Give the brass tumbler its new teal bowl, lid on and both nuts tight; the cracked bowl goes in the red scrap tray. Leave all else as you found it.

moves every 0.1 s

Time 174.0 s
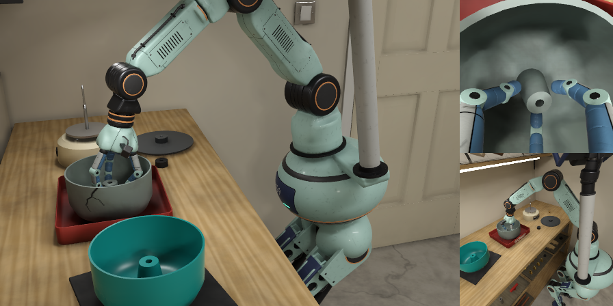C523 R429632510481597488402482511052t500466646i530517647m471517646e503526560

Rm498501500
R500499500
R500491500
R500480500
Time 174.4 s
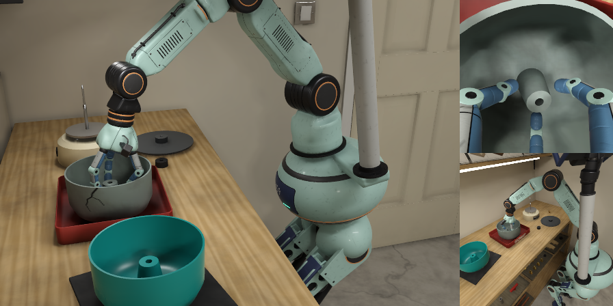C523 R429630510481597488402482511056t500464646i532518647m469518646e504526561

R501469500
R500463500t500504500i496498500m503498500
R500465500t500505499i493496498m506496498
R501472498t500504500i497498500m503498500
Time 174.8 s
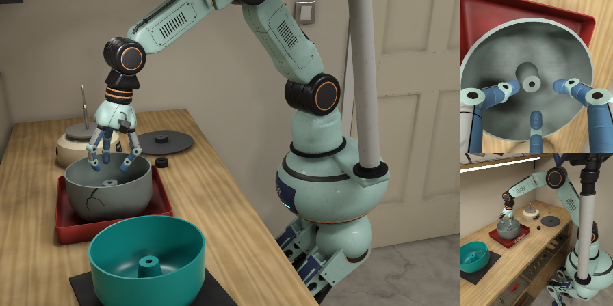C523 R429616510481597488402482511050t500467646i529517646m471516646e508522563

R504479489500498500500t500506499i492495498m508495498
R508485478500497500500t500499501i501501501m499501501
R514491465500495500500t500499501
R519495454499493500500
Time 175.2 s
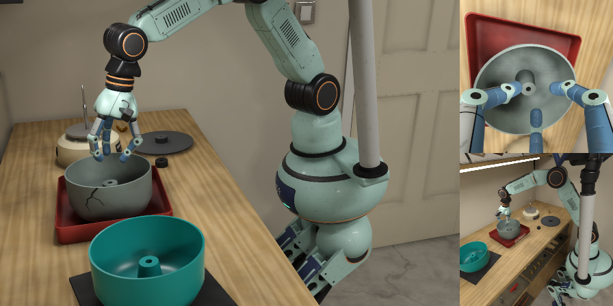C523 R433609501481597487402482507045t500469647i526515646m474515646e510521561

R522498447499492500500
R524499444499490500500
R524499443498489500500
R524499443498489501500
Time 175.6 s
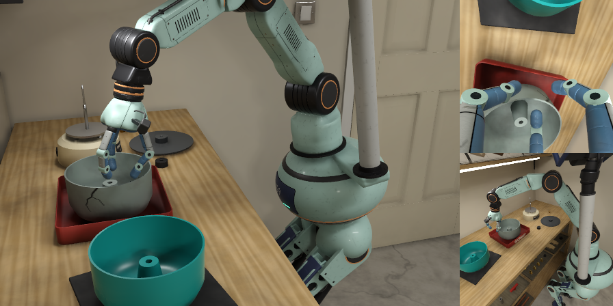C523 R442608480483597484402482495048t500468647i528516646m472516646e510526551

R524499442498488501500
R524499442498488501500
R524500443498489501500
R524500443498489501500
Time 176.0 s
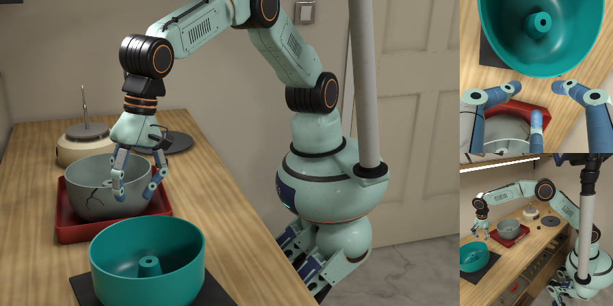C523 R453608455484597480404480478048t500468647i528516646m472516646e511534537

R521500448498491501500
R519502454498493501500
R515506464498495501500
R511509473499497501500
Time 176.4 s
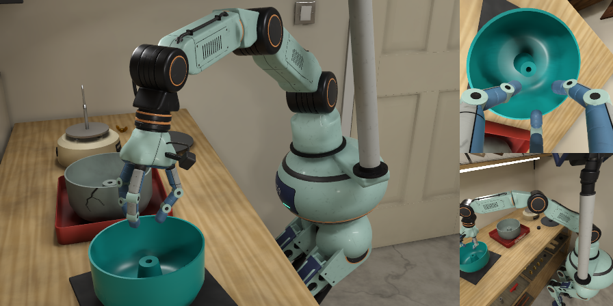C523 R463609433486596476408478467048t500468647i528516646m472516646e513546524

R506511485499498501500
R502512494
R500507499
hold
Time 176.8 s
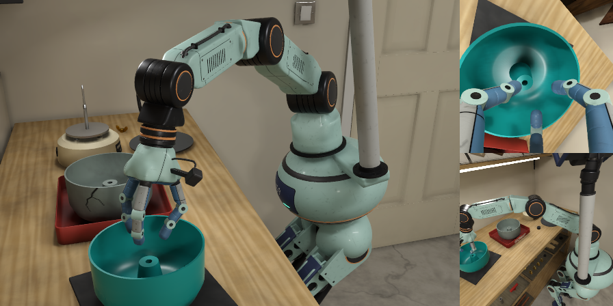C523 R465613428486596475409477465048t500468647i528516646m472516646e513550522

hold
R501507503
R502515506
R502524505
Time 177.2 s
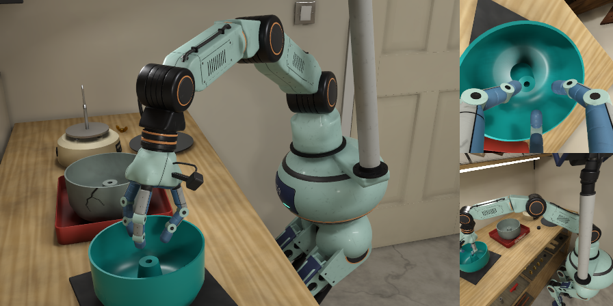C523 R465616429486596475409477465048t500468647i528516646m472516646e513548523

R501530502t500506500i496497500m504498500
R500530501
R500526500t500506500m504498500
R500518500t500506500i496498500m504498500
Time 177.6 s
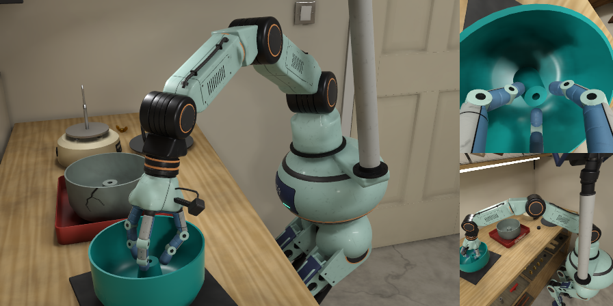C523 R465629430486596475409477465039t500474647i524514646m476514646e512550522

R500511500t500506500i496498500m504498500
R500505500t500501499i496498500m504498500
Rt500500499i496498500m499500500
Rt500506498i494497498m505496498
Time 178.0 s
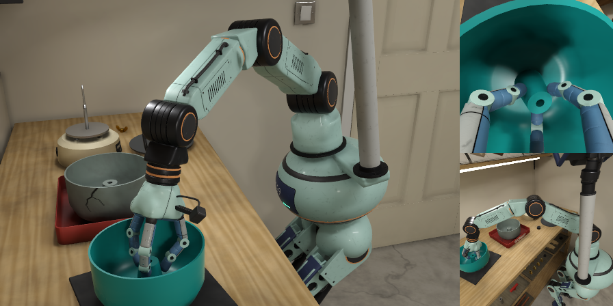C523 R465631430486596475409477465034t500476647i522512647m478514647e512551522

Rt500515495i485491493m515490493
Rt500522491i477487487m524486487
Rt500522490i476486485m525485486
Ri476486485
R499502500500499500500m524484485
hold
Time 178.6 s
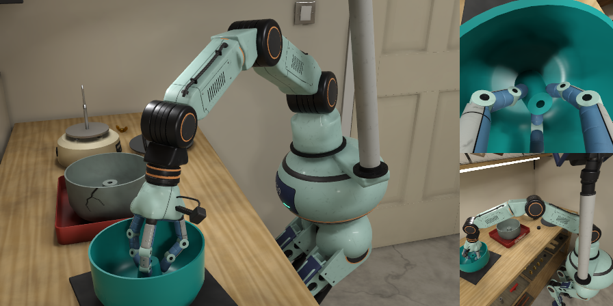C523 R466631430486596475409478465030t500478646i520512646m479513646e512551522

R499501500500500500500
hold
R499500500
R499494500502500499500
R498486500503500498500
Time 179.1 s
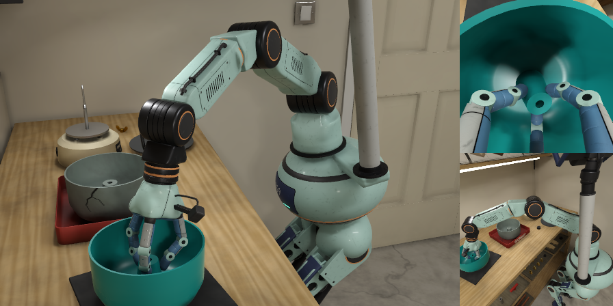C523 R465630430487596477409480465030t500478646i520511646m479513646e512552521

R498480502504500498500
R498476506504501498500
R495475516503502499500
R491474528502504499500
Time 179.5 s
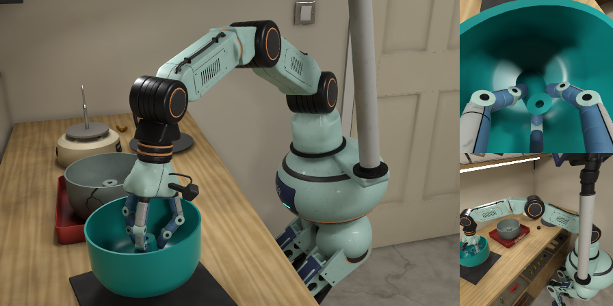C523 R464620435489598482408483466030t500478646i520511646m479513646e512551522

R487471541501506500500
R484468549500507500500
R483468554500509500500
R482470555501510500500
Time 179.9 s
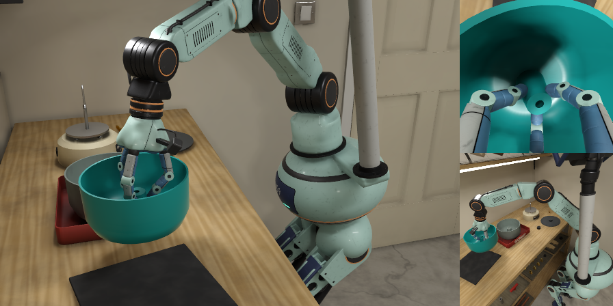C523 R457609453487598483405483475030t500478646i520511646m479513646e512535537

R482473556501510500500
R481476558500511500500i477488486m524484485
R481479559500512500500
R480481560501513500500
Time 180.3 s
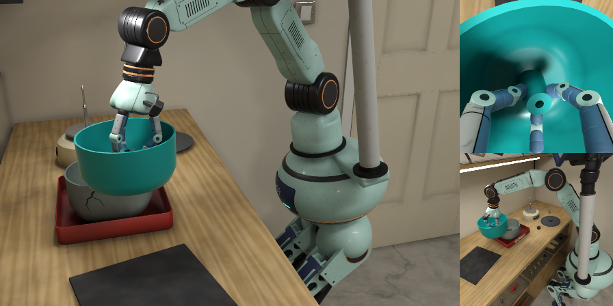C523 R448598481484598485402483493030t500478646i519511646m479513646e514522553

R481483559501513500500
R481484560501513500500
R480483560501513500500
R480483560501513500500
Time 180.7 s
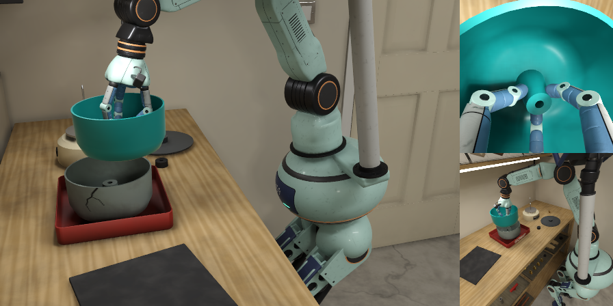C523 R439591507482598488402483512030t500478646i519511645m478513646e518515566

R480483560500514500500
R480483560500514501500
R480483560501513501500
R481484560501513500500
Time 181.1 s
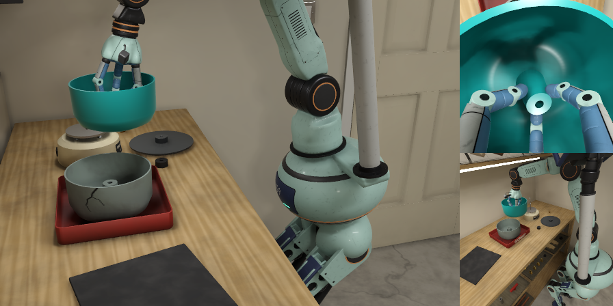C523 R430584533479597492407483531030t500478646i519511645m478513646e521512575

R480483560501513500500
R479483560501512501500
R479484559500511501500
R478485558500511501500
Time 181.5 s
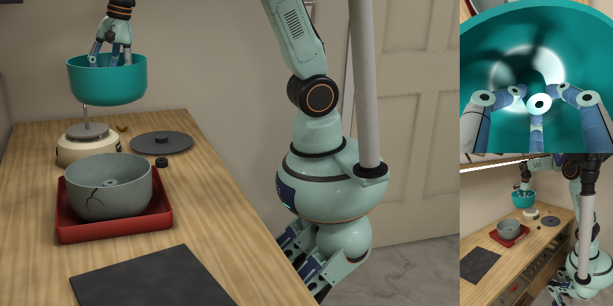C523 R422578556478597495413483545030t500478646i519511645m478513646e521511580

R474489557501510501500
R470493555501509501500
R467497549500508502500
R465500542500507502500
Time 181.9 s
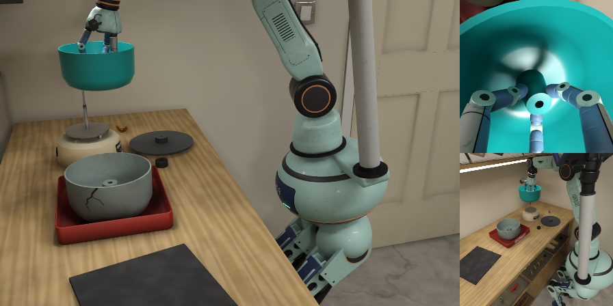C523 R410575579476597497420482557030t500478646i519511645m478513646e512515585

R466502530501505502500
R469503518
R476502511501501501500
R484501506
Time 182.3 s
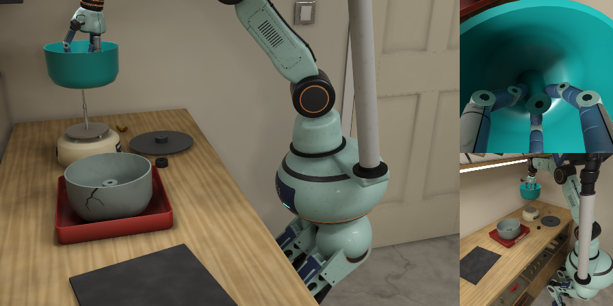C523 R396576589475597499423480561030t500478646i519511645m478512646e499523588

R492500503t499521490i478487488m525484485
R497499501
hold
hold
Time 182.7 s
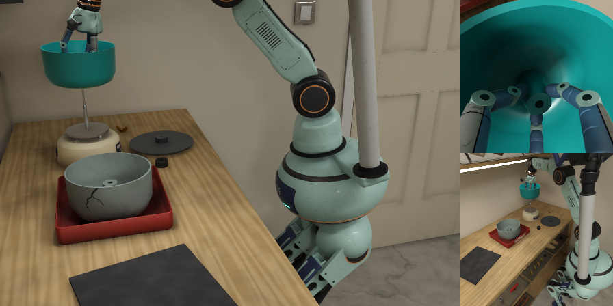C523 R394576590474597499423480561030t500478646i519511646m478513646e497525588

R501502498500500499500
R500505496501500498500
R500508497501500498500
R500510498
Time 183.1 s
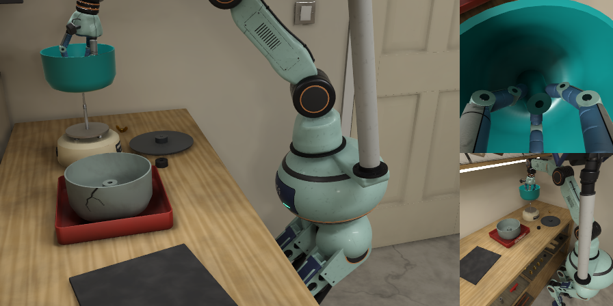C523 R394579589477597500423481561030t500478646i519511646m478513646e496526588

R501510500
R501510500
R500512500
R500515500
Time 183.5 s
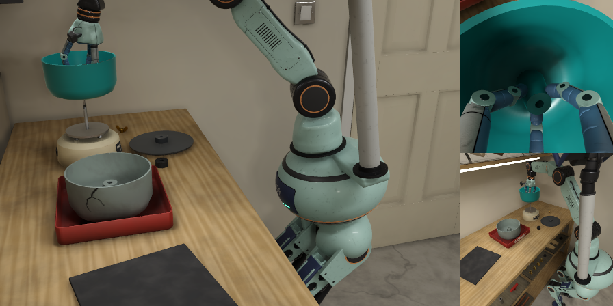C523 R394583588477597500423481561030t500478646i519511646m478513646e496526587

R500517500
R500517500
R501518500
R501518500
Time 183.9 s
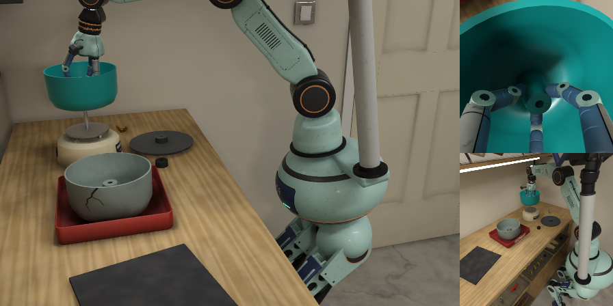C523 R394592588477597500423481561030t500478646i519511646m478513646e496526587

R500517499
R500518499
R501521500
R501522500
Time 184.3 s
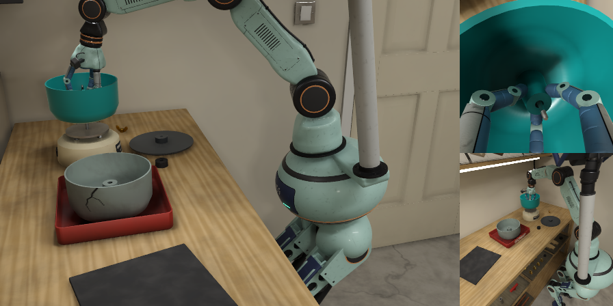C523 R394601588477597500423481561030t500478646i519511646m478513646e495526587

R500522500
R500519500
R501514500
R501510500t499520490m525483484
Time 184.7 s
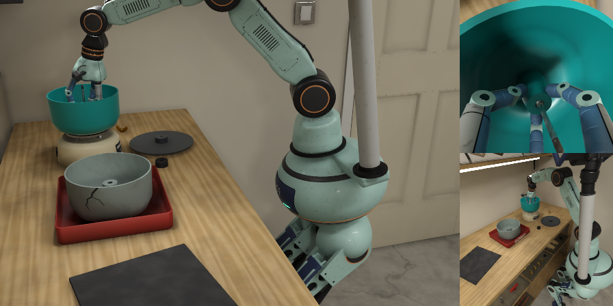C523 R394609588477597500423481561030t500478646i519511646m478513646e494528587

R500507500
R500505499t499516493i483490491m520487489
Rt500506498i494497498m507495497
Rt500499500i501500500m499500500
R500502500t500497500i503501500m498501500
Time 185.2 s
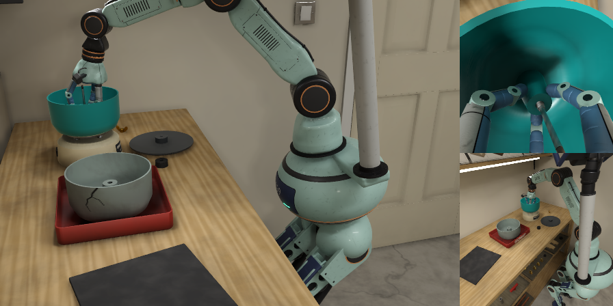C523 R394610588476597500423481561032t500478647i520512646m477514646e494528587

Rt500495500i504502500m496502500
Rt500489500i508504500m492504500
Rm492504500
Rt500494500m497501500
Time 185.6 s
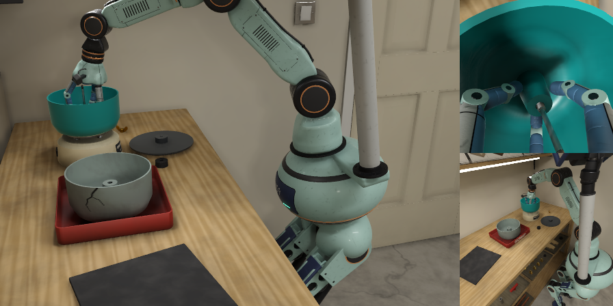C523 R394611588477597500423481561049t500468647i527515646m471517646e493528587

R500498500t500499500m501499500
R500490500
R500480501
R500471501
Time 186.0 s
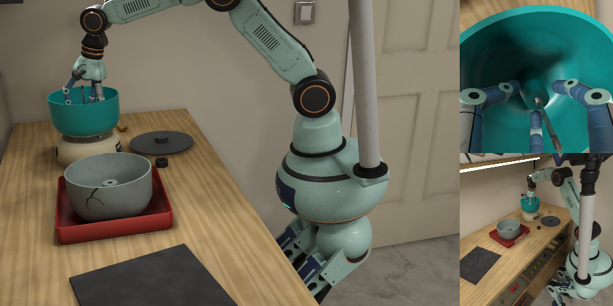C523 R394607588477597500423481561050t500467647i529517646m471516646e494527587

R499464501
R499464501
R500467501t500501500
R505474499500499499500t500504499i495498499m505497499
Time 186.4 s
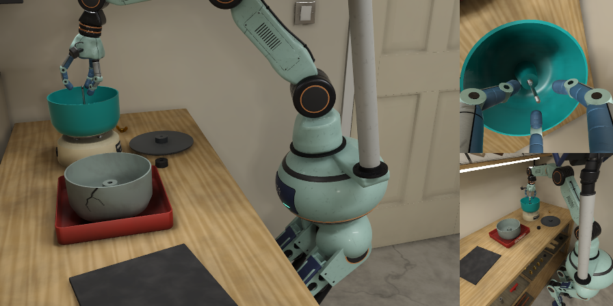C523 R394592589476597500423481561050t500467647i529517646m471516646e496526587

R512482497501495498500t500501500i500500501m500501500
R524491493503485497500t500504499i496498499m505498499
R535496490505473497500t500499501i501500501m499501501
R542501488507462497500t500499500
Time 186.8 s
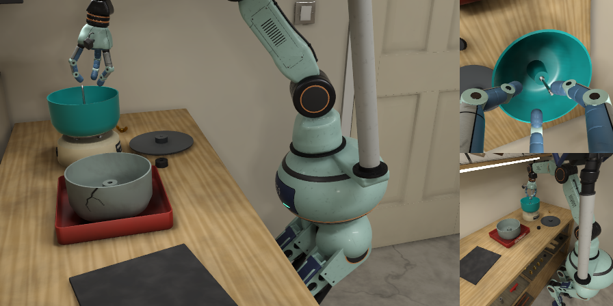C523 R404587586479598499411481541044t500470646i526515646m475515646e504520586

R545505488509454497500
R543509488510450497500t500499500
R539511489510449498500m499500500
R535515490509449499500
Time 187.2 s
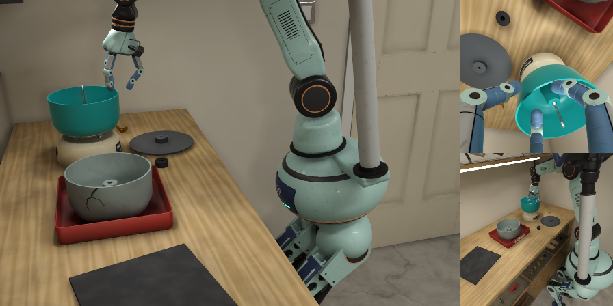C523 R422590581482598500406483469047t500468646i528516647m473516647e519511585

R533518491509449498500
R529522492509450498500
R525526492508449498500
R521529493508450497500
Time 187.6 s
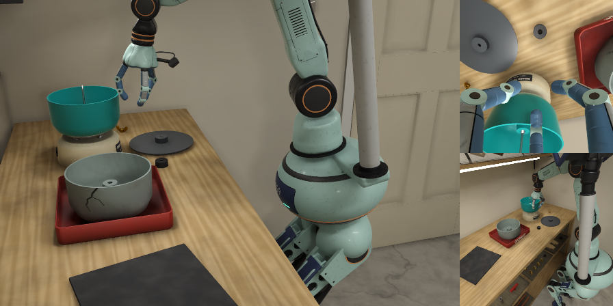C523 R434598578483599499446490416048t500468647i528516647m472516647e528508584

R519532495508450497500
R517534495507450496500
R516536495506450495500
R514540496505450494500
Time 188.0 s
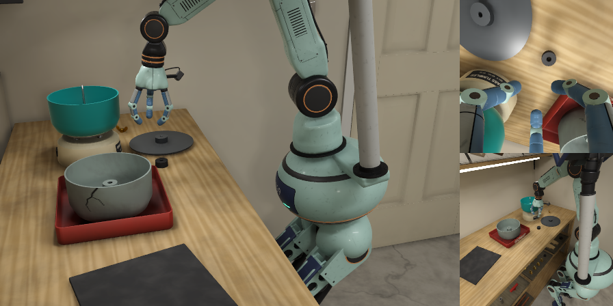C523 R443614575490599499528502404048t500468647i528516647m472516647e525509584

R511541497504453494500
R508539497502461495500
R507534498501470495500
R505525499500480497500
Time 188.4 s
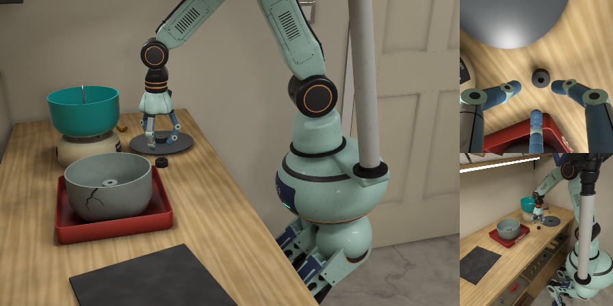C523 R448631574498600499577501436048t500468647i528516647m472516647e516513582

R503517499500488498500
R502508499500494499500
hold
hold
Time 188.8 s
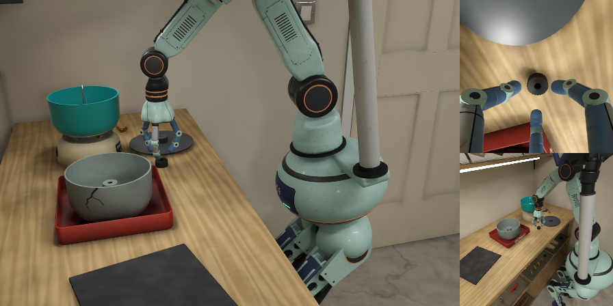C523 R449636574500600499584499445048t500468647i528516647m472516647e513515582

hold
R501507500
R502514500t500505500i495497500m505497500
R502518500
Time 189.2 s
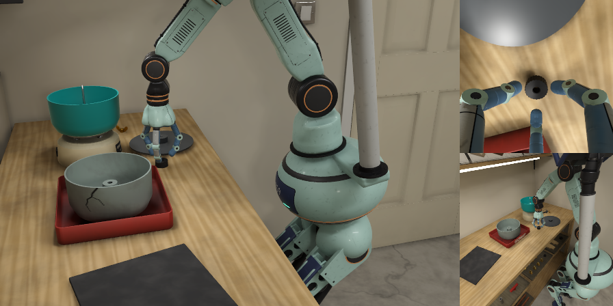C523 R449639574500600499584499445043t500470647i526515647m474515647e512515582

R501518500t500505500i495497500
R501515500t500505500i495497500m505497500
R501509500t500505500i495497500m505497500
R500504500t500501500i495497500m505497500
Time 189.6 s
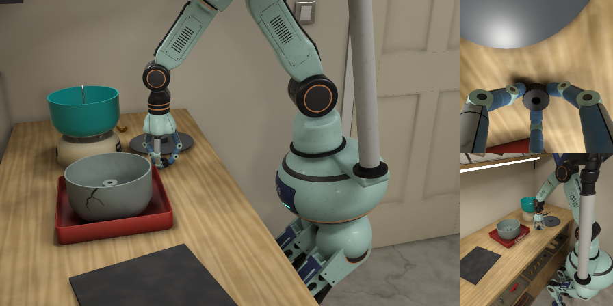C523 R449644574500600499584499445033t500475647i521512647m479512647e508518581

R500502500t500504499i495497498m505497498
Rt500512495i485491492m515492492
Rt500520491i476486486m524487486
Rt500522489i473485483m526485483
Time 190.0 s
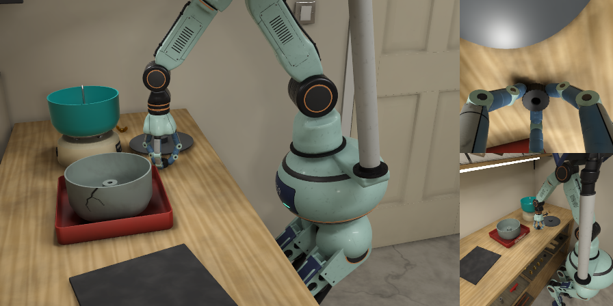C523 R449645574500600499584499445030t500476646i520511646m481511646e508518581

Ri474485484m525485484
R500499500
R500493500
R499485500t500518492i478486487m523488487
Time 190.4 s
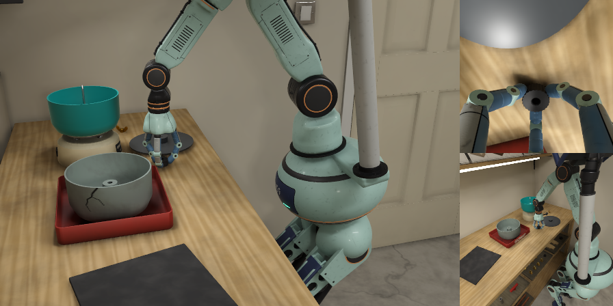C523 R449643574500600499584499445029t500477646i519511646m480511646e509517581

R498474500500499500500t500514494i482489491m518490491
R497464501500496500500
R493454503500493500500
R488448504500491500500m519490490
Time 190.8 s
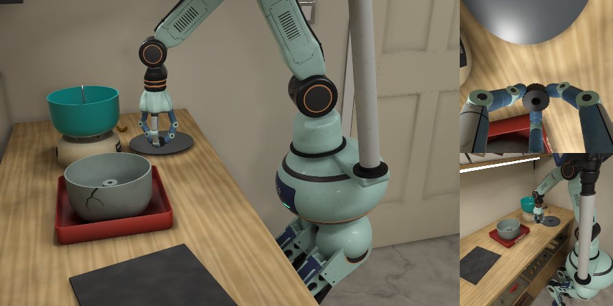C523 R448629574500600499587500450030t500477646i519511646m480511646e517513583

R483446505501489500500t500516493i480487488m521489488
R478445506501488499500t500519491i477485486m524487486
R474447507500488499500t500521490i475484484m526486484
R470450508500488500500
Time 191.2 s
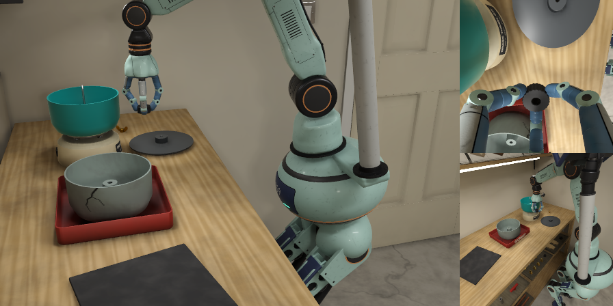C523 R437602577500600499595500468029t500477646i519511646m481511646e520511584

R465458510500489500500
R462467511500490500500
R462479511500492500500
R465488510500495500500
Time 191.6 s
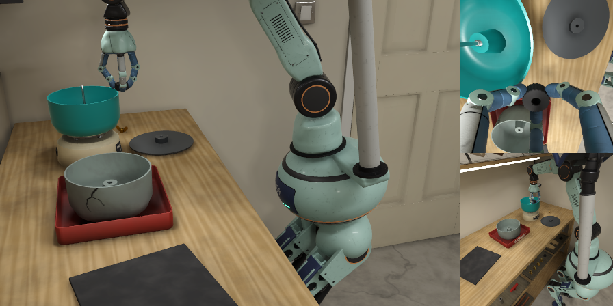C523 R422589582500600499598500481029t500477646i519511646m481511646e510516585

R469495508
R473498507
R475499507
R475499507
